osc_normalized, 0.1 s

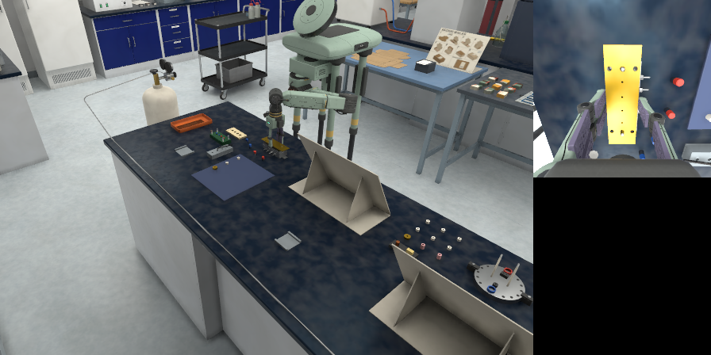R 551 154 62, 0 0 -100, 100 -2 0, 49. Base. Camera 1719 1460 1027, -54 -63 -56, -76 65 0

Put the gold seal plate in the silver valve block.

[0.000, 0.000, -0.008, 0.000, 0.000, 0.000, 0.34, 0.000, 0.000, 0.000]
